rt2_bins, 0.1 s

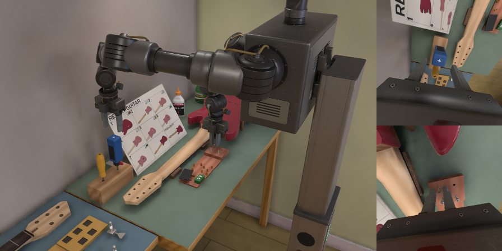R 396 -196 49, 0 0 -100, -100 2 0, 19. L 635 205 272, 0 0 -100, -100 2 0, 60. Base. Camera -230 1084 951, 45 -75 -49, -86 -51 -1

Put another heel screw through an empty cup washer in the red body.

0 128 128 128 128 128 128 255 128 128 128 128 128 128 116 128 128 128
